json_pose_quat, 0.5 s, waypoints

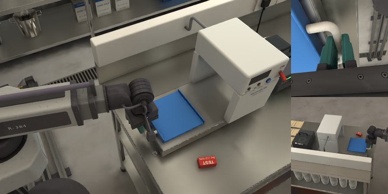R 471 -119 70, 2 1 -100, -100 1 -2, 12. Camera 246 -565 838, 30 56 -77, 88 -47 0
{"arm": {"position": [0.471, -0.119, 0.070], "rotation": [0.009, -0.702, 0.712, -0.002], "gripper": 0.012}}

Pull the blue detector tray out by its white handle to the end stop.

{"arm": {"position": [0.468, -0.118, 0.071], "rotation": [0.000, -0.708, 0.706, 0.000], "gripper": 0.028}}
